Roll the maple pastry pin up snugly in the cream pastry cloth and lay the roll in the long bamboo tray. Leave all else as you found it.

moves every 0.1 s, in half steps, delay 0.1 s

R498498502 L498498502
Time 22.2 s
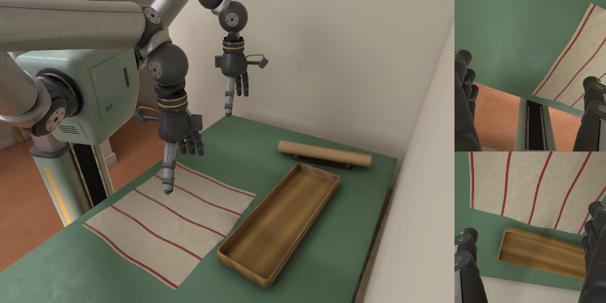C534 R472605389499600500522500598126t500425645i523574647m500574647r477574647e411518347 L503595461500600501477500403126t500576645i523426647m500426647r477426647e472511531

R498494502 L498496502
R498486502e504488501 L498486502e502488498
R497474503e504474501 L497474503e502474498
R497462503e504462501 L496462501e502464498
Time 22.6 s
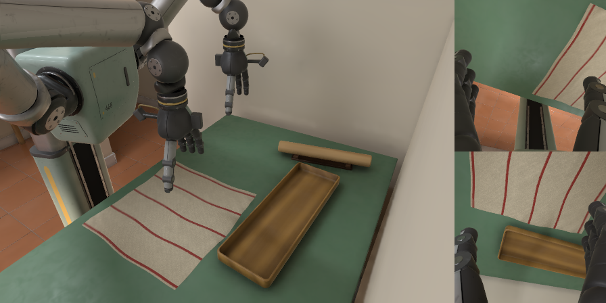C534 R472602389499600500522500598126t500425645i523574647m500574647r477574647e411517347 L503593461499600501477501403126t500576645i523426647m500426647r477426647e472510531

R496452501e502458502 L497452503e502460498
R498446500e501454504 L498446502e499456496
R498450502e503456503 L498450502e497456497
R498454502e505458503 L498456502e499458496
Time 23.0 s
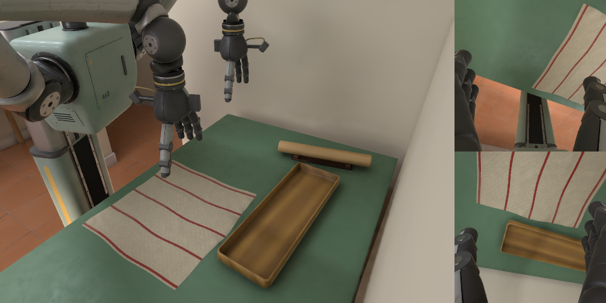C534 R472592389499600500522500598126t500425645i523574647m500574647r477574647e411508347 L502583461500600501477501403126t500576645i523426647m500426647r477426647e472501531

R498458502e504460501 L498458500e502460498
R500460502e504460501 L498460500e503462497
R498460502e504460501 L498460502e503462497
R498458502e504458501 L498458502e502460498
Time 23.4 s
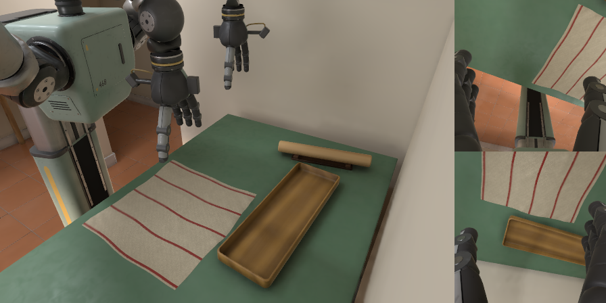C534 R472583389499600500522500598126t500425645i523574647m500574647r477574647e411499347 L503574461499600501477501403126t500576645i523426647m500426647r477426647e471492530

R498456502e504458501 L498458502e502460498
R498458502e504460501 L497458503e503460497
R497458503e504460501 L497458503e503460497
R497456503e502458502 L498456502e502460498
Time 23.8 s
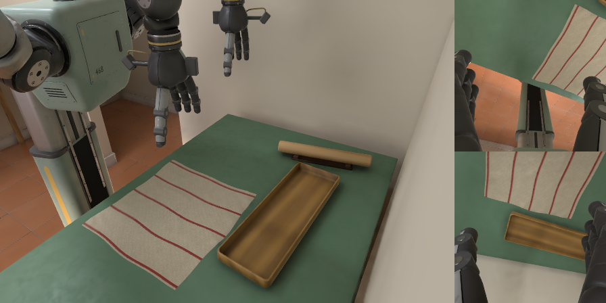C534 R472574389499600500522500598126t500425645i523574647m500574647r477574647e411490347 L502565461499600501477501403126t500576645i523426647m500426647r477426647e471483530

R498456500e502458502 L498456502e502460498
R498458500e504460501 L497460503e502462498
R498464502e506462501 L498466502e503464497
R498476502e508466500 L498476502e508470498
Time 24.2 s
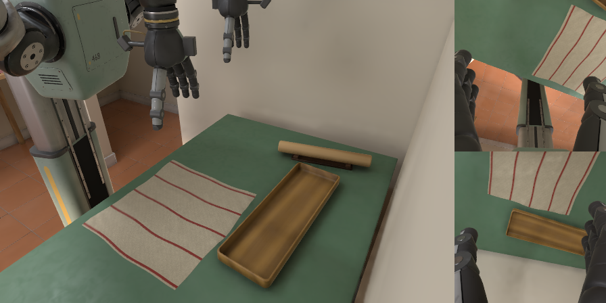C534 R472565389499600500522500598126t500425645i523574647m500574647r477574647e411481347 L502556461500600501477501403126t500576645i523426647m500426647r477426647e471474531

R498488502e508480500 L498488502e506484499
L498496502
hold
hold
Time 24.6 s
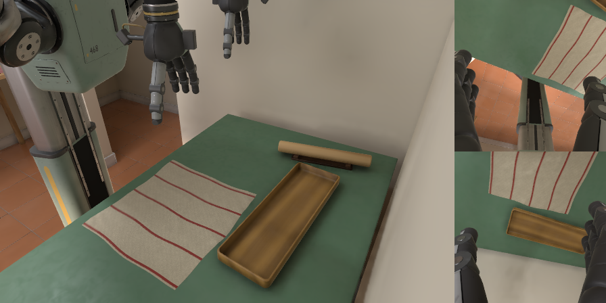C534 R472564389499600500522500598126t500425645i523574647m500574647r477574647e411476347 L503555461499600501477501403126t500576645i523426647m500426647r477426647e472470531

hold
hold
B500500494
B500502482
B500503467
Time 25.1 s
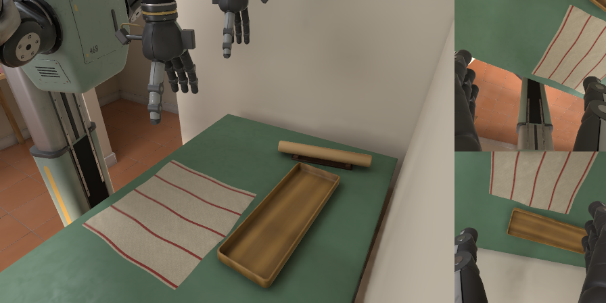C534 R471563388499600500523500597126t500425645i523574647m500574647r477574647e411476347 L503554460499600501476500403126t500576645i523426647m500426647r477426647e472470530

B499504454
B499505443
B499506435
B500506428
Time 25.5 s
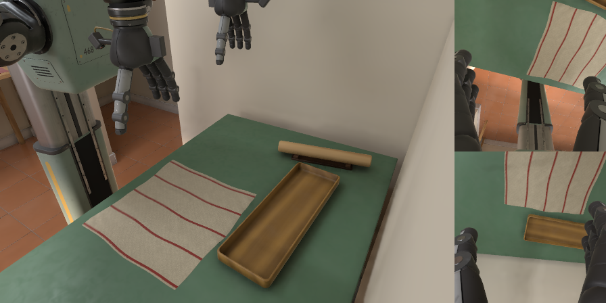C534 R459563378499600501537500593126t500425645i523574647m500574647r477574647e395476346 L500554445500600501462501407126t500576645i523426647m500426647r477426647e480470520

L498498502 B500506426
B499506429
B499506434
B499506439
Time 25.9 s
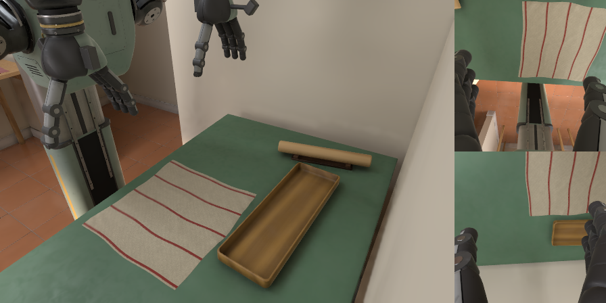C534 R437563366499600501556500583126t500425645i523574647m500574647r477574647e368476349 L492554422500600501443501418126t500576645i523426647m500426647r477426647e488470500

B500505450
B500503463
B500502477
hold
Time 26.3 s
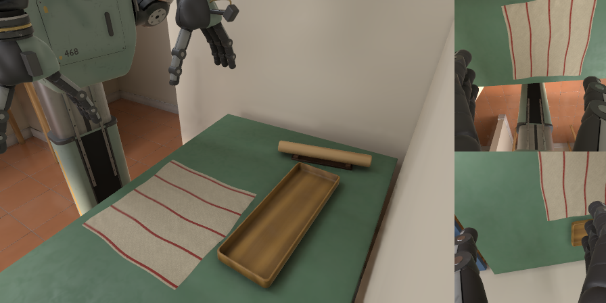C534 R423563361499600501567500574126t500425645i523574647m500574647r477574647e350476354 L485554409500600501433501426126t500576645i523426647m500426647r477426647e492470485

hold
hold
hold
hold
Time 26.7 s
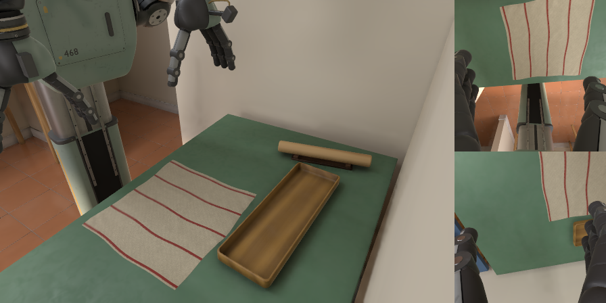C534 R422563361499600501567500574126t500425645i523574647m500574647r477574647e348476355 L485554409500600501432501427126t500576645i523426647m500426647r477426647e492470484

R498500502 L501500504
R497508507500494500500t500503500i500496500m500496500r500496500 L510508510500498500500t500496500i500504500m500504500r500504500
R496516511500488500500t500507500i500493500m500493500r500493500 L524520517500496500500t500493500i500507500m500507500r500507500
R497528517500480500500t500510500i500491500m500491500r500491500 L542532526500496500500t500490500i500510500m500510500r500510500
R496538521500474500500t500510500i500490500m500490500r500490500 L557542535500494500500t500489500i500510500m500510500r500510500
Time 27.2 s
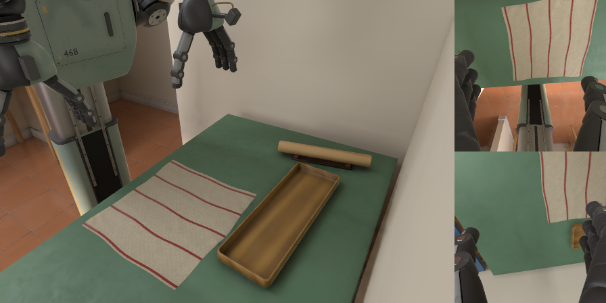C534 R421565362499600501564500577123t500428645i523569647m500569647r477569647e349477354 L487556410500600501433501426124t500572645i523430647m500430647r477430647e494471485

R493546526500468500500t500509500i500490500m500490500r500490500 L566550541500492500500t500491500i500510500m500510500r500510500
R494548528500464500500t500507499i500490499m500490499r500490499 L570552542500490500500t500493500i500510500m500510500r500510500
R492552528498464498500t500506499i500489499m500489499r500489499e516526478 L573556544500490500500t500494500i500511500m500511500r500511500
R491552526498464498500t500506500i500489500m500489500r500489500e519532475 L575556543500492498500t500494500i500511500m500511500r500511500
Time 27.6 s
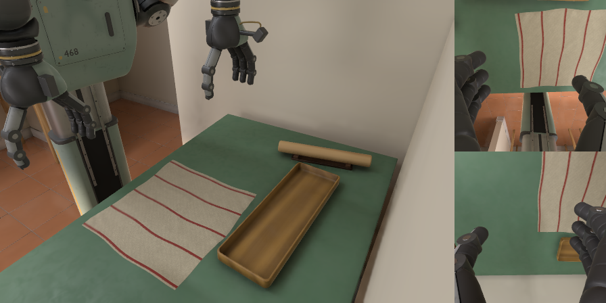C534 R421575367499600501545500589099t500439646i523557647m500557647r477557647e350480352 L501567418499600501437501422100t500561646i523443647m500443647r477443647e502477491

R491552524500464500500t500507500i500494500m500494500r500494500e520528479 L573556544500492498500t500493500i500510500m500510500r500510500
R491552526500464500500t500508499i500494500m500494500r500494500e524520487 L571554544500490498500t500492499i500504500m500504500r500504500
R491552526500464500500t500509499i500495500m500495500r500495500e525524484 L571554544500490500500t500491499i500504500m500504500r500504500
R491552526500464500500t500507500i500499500m500499500r500499500e526538476 L573554544498492500500t500491500e532548526
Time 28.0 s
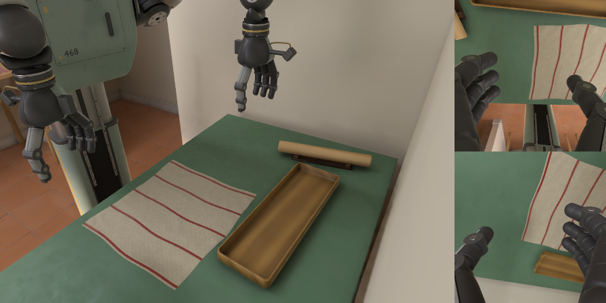C534 R419587372499600500519500598082t500446645i523547646m500547646r477547646e354486348 L517579427500600501443501418081t500554646i523455647m500455647r477455647e509484498

R491552526500464500500t500506500i500495500m500495500r500495500e528538478 L575556543500492498500t500496501i500505500m500505500r500505500e532552524
R491552526500464500500t500499500i500499500m500499500r500499500 L572556542500490498500t500501500i500501500m500501500r500501500e527548519
R491550526500464500500t500501500 L570554542500490498500t500499500e527552519
R491550524500464500500t500503500i500499500m500499500r500499500e533538483 L571554544500492498500t500497500i500501500m500501500r500501500e524552517
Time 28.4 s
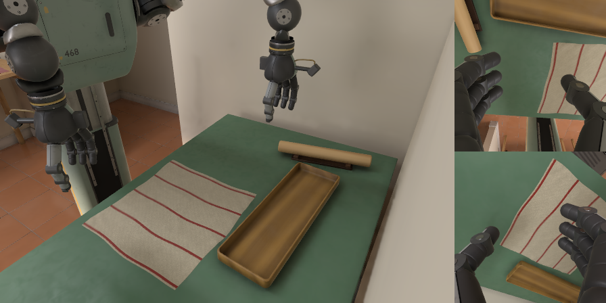C534 R417598377499600500492500600072t500452645i523542646m500542646r477542646e361493344 L533591435500600501448500414072t500548646i523458647m500458647r477458647e515494504

R489552527500464498500t500514499i500493500m500493500r500493500e530552479 L571556544500492500500t500486498i500507499m500507499r500507499e521554512
R489554527500464498500t500501500i500501500m500501500r500501500e532548485 L572556542500490500500t500498500i500499500m500499500r500499500e520552508
R491552524500466500500t500499500i500502500m500502500r500502500 L570554540500490498500t500501500e516550507
R491552524500464500500 L573554544500492498500t500504500e515554503
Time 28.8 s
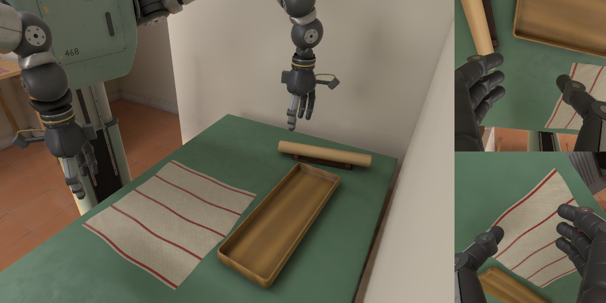C534 R416610383500600500466500594063t500459645i523539646m500539646r477539646e368501340 L549604444499600500454500411062t500541645i523461646m500461646r477461646e520506508

R491550524500464500500 L571554544500492498500e513552495
R491552526500464500500e530560487 L570554542500490498500e512550489
R491552524500466498500e528566488 L563548538500492498500e507546484
R489552523500466498500 L556544533500492498500e506542482
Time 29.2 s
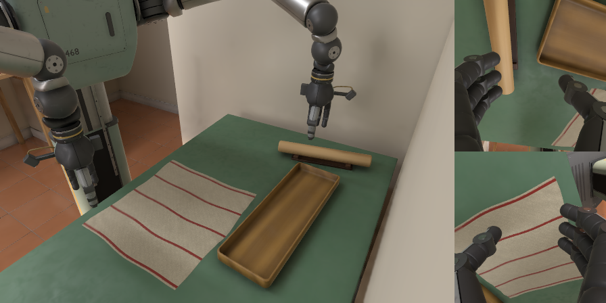C534 R414621388499600500442500581069t500456645i523542646m500542646r477542646e376510339 L565616453499600500460500408070t500544645i523457647m500457647r477457647e522517509

R490546521500466500500 L547534527500494498500e504534479
R490542521500470500500 L538528525500496498500
R494534518500476500500e518546500 L526518517500496498500
R493528516500480500500e505552495 L515512513
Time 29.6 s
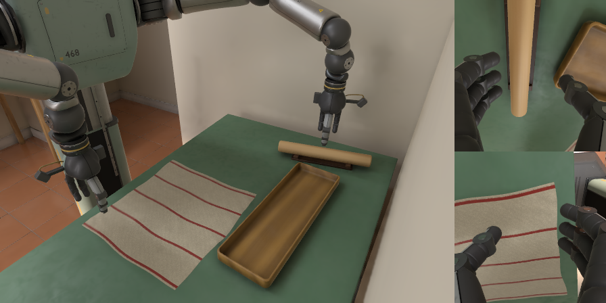C534 R412632393500600500424500565069t500455645i523542646m500542646r477542646e382520338 L577625459500600500464500407070t500545645i523457647m500457647r477457647e523524506

R494520509500486498500e503536497 L505504505
R495514505500492498500 L498500500e499512488
hold
R497502503500498500500
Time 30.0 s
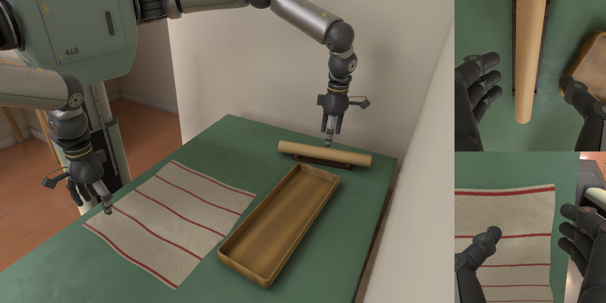C534 R412636395500600500417500555069t500455645i523542646m500542646r477542646e384527338 L579626461500600500465500406070t500545645i523457647m500457647r477457647e524525504

hold
hold
hold
hold
R496500499 L496496501
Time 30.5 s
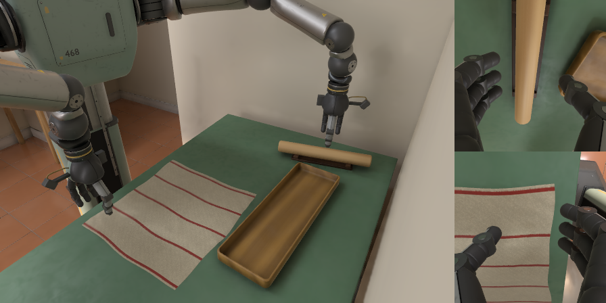C534 R412637396500600500416500555069t500455645i523542646m500542646r477542646e384528338 L579627461500600500465500406070t500545645i523457647m500457647r477457647e524526505

R494498499 L494496501
hold
hold
L496496499
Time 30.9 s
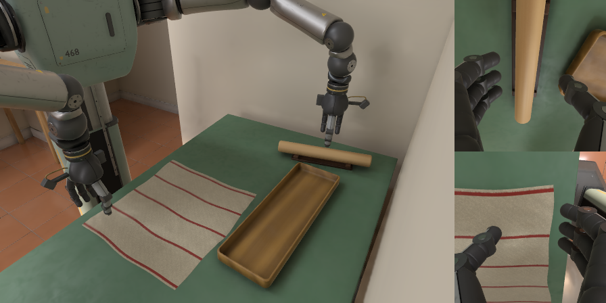C534 R411637395500600500416500555069t500455645i523542646m500542646r477542646e384528338 L579627461500600500465500406070t500545645i523457647m500457647r477457647e524526505

hold
R498500500t500503500i500497500m500497500r500497500 L496504501t500497500i500503500m500503500r500503500
Rt500505500i500495500m500495500r500495500 L493518508t500495500i500505500m500505500r500505500
Rt500505500i500495500m500495500r500495500 L490534510t500495500
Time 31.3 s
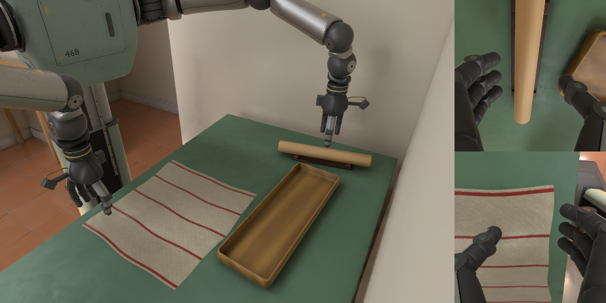C534 R411637395500600500416500555067t500456645i523541646m500541646r477541646e384528338 L579627461500600500465500406068t500544645i523458647m500458647r477458647e524526505

Rt500505500i500495500m500495500r500495500 L490546510t500495500i500505500m500505500r500505500
Rt500505500i500495500m500495500r500495500 L491548508t500497500i500502500m500502500r500502500
Rt500505500i500495500m500495500r500495500 L495546505t500488498i500506499m500506499r500506499
Rt500503500i500499500m500499500r500499500 L496540501t500498500i500502500m500502500r500502500
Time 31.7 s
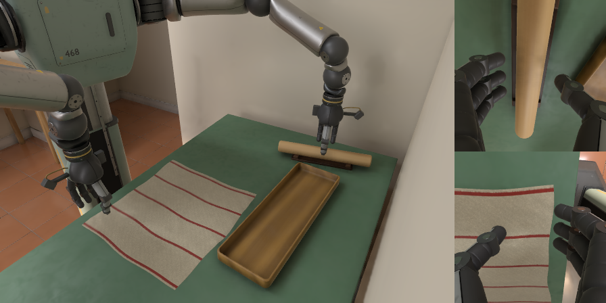C534 R411637395500600500416500555055t500462645i523535646m500535646r477535646e384528338 L577637463500600500465500406058t500538645i523463647m500463647r477463647e524531506

Rt500511498i500495499m500495499r500495499 L496530499
Rt500502500i500499500m500499500r500499500 L496518501
hold
hold
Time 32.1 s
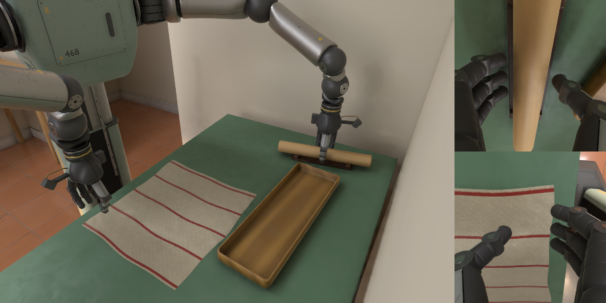C534 R411637395500600500416500555047t500468644i523532646m500532646r477532646e384528338 L577644463500600500465500406054t500536645i523465647m500465647r477465647e524535504

hold
Lt500497500i500503500m500503500r500503500
Lt500493500i500507500m500507500r500507500
Lt500490500i500510500m500510500r500510500
L496498501t500489500i500511500m500511500r500511500
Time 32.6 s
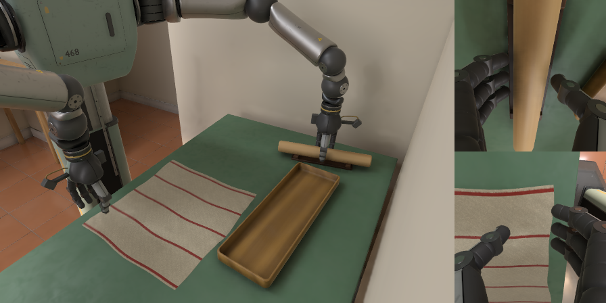C534 R411637395500600500416500555049t500466645i523533646m500533646r477533646e384528338 L577644463500600500465500406046t500533645i523469647m500469647r477469647e524535504

Lt500493499i500504499m500504499r500504499
Lt500485495i500507498m500507498r500507498
Lt500475490i500513496m500513496r500513496
Lt500472488i500515495m500515495r500515495
Lt500472488i500517495m500517495r500517495
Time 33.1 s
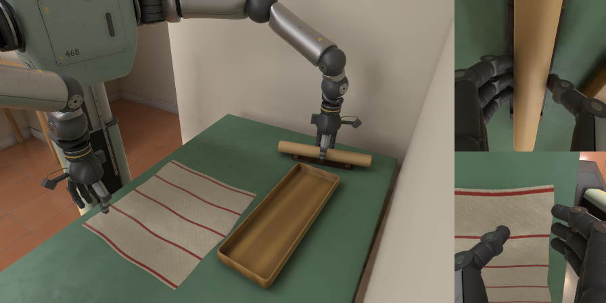C534 R411637395500600500416500555049t500466645i523533646m500533646r477533646e384528338 L577644463500600500465500406034t500526644i523474646m500474646r477474646e524535504

hold
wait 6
L498490500
L498474500
L493454497
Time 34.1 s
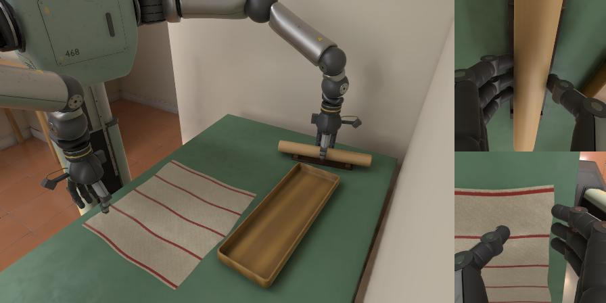C534 R411637395500600500416500555049t500466645i523533646m500533646r477533646e384528338 L577643463500600500465500406034t500526644i523475646m500475646r477475646e524535504

L485432495
L466434487500492500500
L437458474500480500500
L415484465502474502500
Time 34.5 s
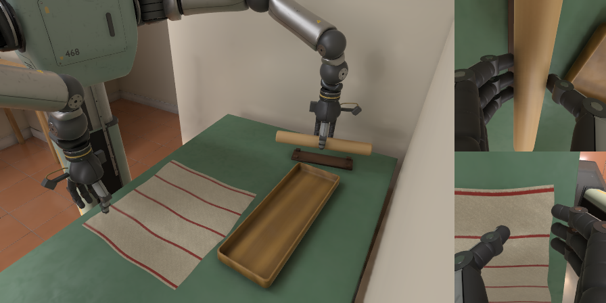C534 R411637395500600500416500555049t500466645i523533646m500533646r477533646e384528338 L573631461500600499470500405034t500526644i523475646m500475646r477475646e524528509

L408496462500472500500
L405500459500472500500
L406502463500472500500
L403502459500472500500
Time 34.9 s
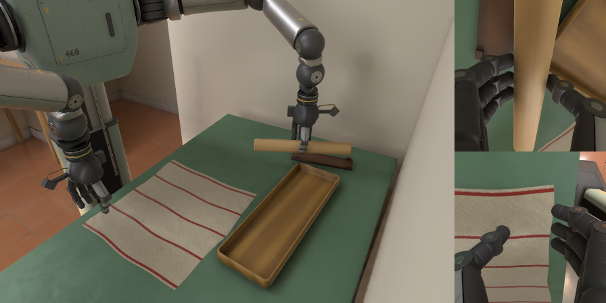C534 R411637395500600500416500555049t500466645i523533646m500533646r477533646e384528338 L553631453501600500490500400034t500526644i523475646m500475646r477475646e524528514

L406502461500472502500
L406500461500472502500e503504477
L406500461498472500500e500502471
L406502461498472500500
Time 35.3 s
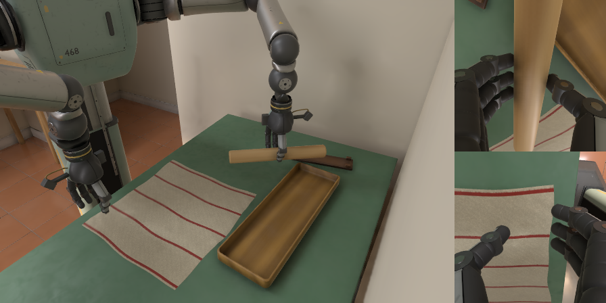C534 R411637395500600500416500555049t500466645i523533646m500533646r477533646e384528338 L533632444500600500511500401034t500526644i523475646m500475646r477475646e524529511

L406504461500472500500
L406500461500472500500
L406502461500472502500
L406502461500472502500
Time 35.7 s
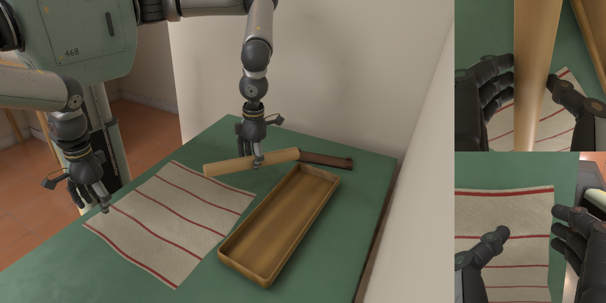C534 R411637395500600500416500555049t500466645i523533646m500533646r477533646e384528338 L513633436500600500531500405034t500526644i523475646m500475646r477475646e524531504

L406502461500472500500
L406502461498472500500e489500431
Re500500500 L408500460498472500500e483488422
L408500462500472500500e479494419
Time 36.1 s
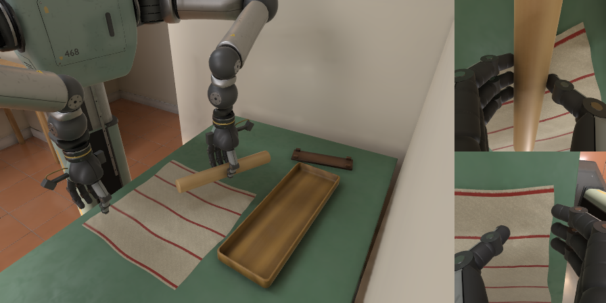C534 R411637395500600500416500555049t500466645i523533646m500533646r477533646e384528338 L493634427500600500551500414034t500526644i523475646m500475646r477475646e522534490

L406502463500472500500
L406504461500472502500e468510417
L410500462498472500500e464494418
L411502464498474500500e458500419
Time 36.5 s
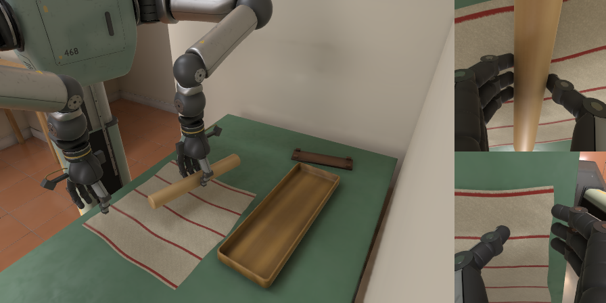C534 R411637395500600500416500555049t500466645i523533646m500533646r477533646e384528338 L473635419500600500567500426034t500526644i523475646m500475646r477475646e517534473

L418500468500476500500e458510429
L429500472500478502500e460508439
L442500478498482502500e467494450
L458500484498486500500e471488461
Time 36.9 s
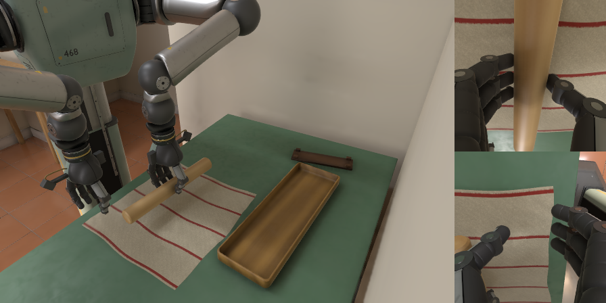C534 R411637395500600500416500555049t500466645i523533646m500533646r477533646e384528338 L456636412500600500579501439034t500526644i523475646m500475646r477475646e508534457

L469498490500490500500e480492472
L481498496e488500482
L492498500
L498496502498500500500
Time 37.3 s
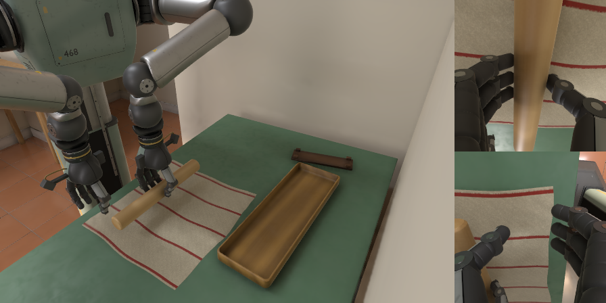C534 R411637395500600500416500555049t500466645i523533646m500533646r477533646e384528338 L450637409500600501583500444034t500526644i523475646m500475646r477475646e502533450

hold
hold
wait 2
L503498503
hold
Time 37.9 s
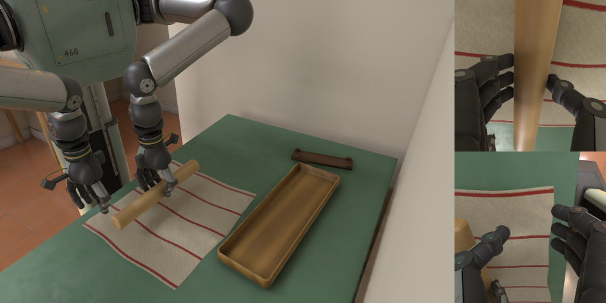C534 R411637395500600500416500555049t500466645i523533646m500533646r477533646e384528338 L450637409500600500583500444034t500526644i523475646m500475646r477475646e503533451

hold
hold
L501512504
L501528506
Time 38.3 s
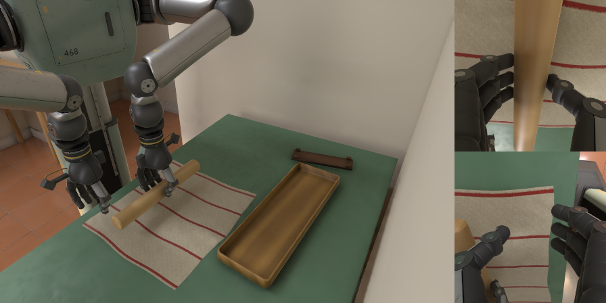C534 R411637395500600500416500555049t500466645i523533646m500533646r477533646e384528338 L451637410500600500583500444034t500526644i523475646m500475646r477475646e503533451

L499536504
L498532502500498500500
L498528502
L499522504
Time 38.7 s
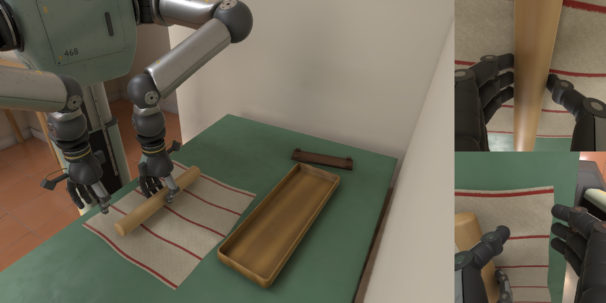C534 R411637395500600500416500555049t500466645i523533646m500533646r477533646e384528338 L451644410500600500583500444034t500526644i523475646m500475646r477475646e502538450

L499510504
hold
hold
hold
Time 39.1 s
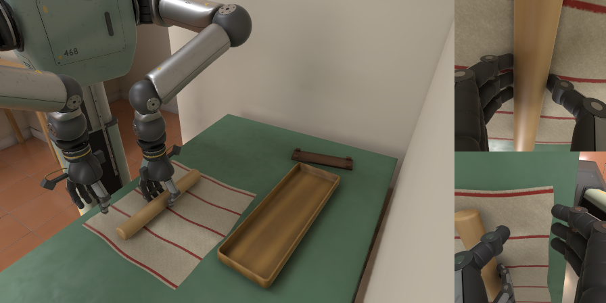C534 R411637395500600500416500555049t500466645i523533646m500533646r477533646e384528338 L451646410500600500583500444034t500526644i523475646m500475646r477475646e502540450

Rt500503500i500497500m500497500r500497500 Lt500485495i500508498m500508498r500508498
Ri500499500m500499500r500499500 Lt500501500i500501500m500501500r500501500
Rt500512497i500494499m500494499r500494499 L499500504i500499500m500499500r500499500
Rt500502500i500498500m500498500r500498500 L499498504
Rt500505499i500497500m500497500r500497500 Lt500499500i500499500m500499500r500499500
Rt500513497i500492499m500492499r500492499 L499492504t500501500i500499500m500499500r500499500
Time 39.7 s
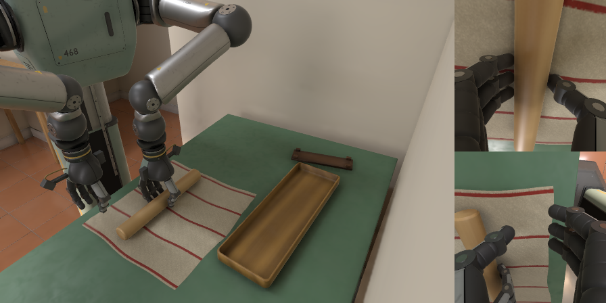C534 R411637395500600500416500555038t500473644i523529646m500529646r477529646e384528338 L451646410500600500583500444038t500529644i523474646m500473646r477473646e502540450

Rt500500501i500500501m500500501r500500501 L499476504t500504500i500495500m500495500r500495500
R501498506t500495502i500501501m500501501r500501501 L499460506t500508500i500493500m500493500r500493500
R511502514t500492502 L497450523t500506500
R521504522500502500500i500501500m500501500r500501500 L494452546r500497500
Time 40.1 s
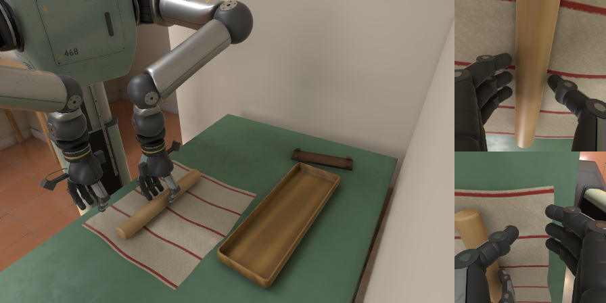C534 R411637395500600500416500555034t500475644i523527647m500527647r477527647e384528338 L451642410500600500583500444045t500532644i523469646m500469646r477469646e503537451

R524504526 L493472575
R519502523500502500500 L490496596e523498532
R511502514 L488508599
L489508590
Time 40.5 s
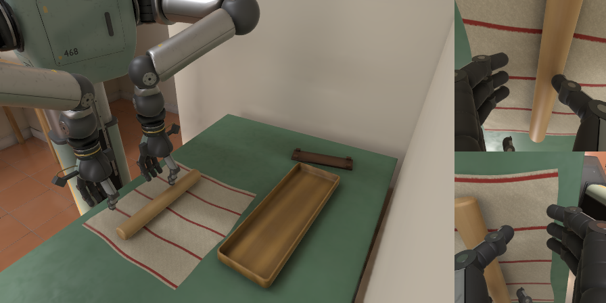C534 R416638399500600500417500556039t500471645i523528647m500528647r477528647e391529341 L449636425500600500583500444051t500535644i523466646m500466646r477467646e507534457

L490506578
L491504561
L494504546
L497502533
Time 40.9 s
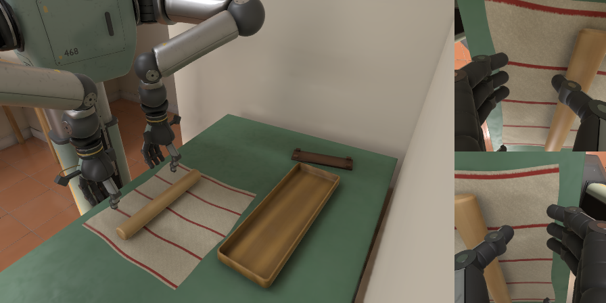C534 R416638400500600500417500556039t500471645i523528647m500528647r477528647e392530341 L447638442500600500583500444051t500535644i523466646m500466646r477467646e511536462

R498498502 L497500517
hold
hold
hold
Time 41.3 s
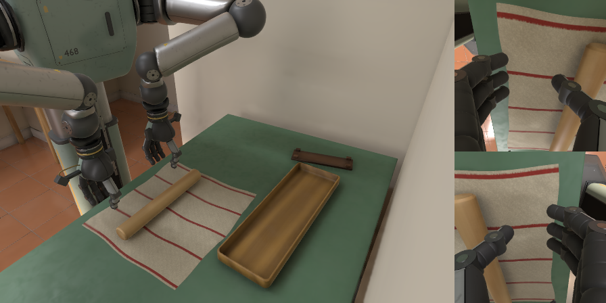C534 R416638400500600500417500556039t500471645i523528647m500528647r477528647e392530341 L447638446500600500583500444051t500535644i523466646m500466646r477467646e511537463

hold
hold
R500498502
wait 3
R497510503 L499512504t500497500i500503500m500503500r500503500
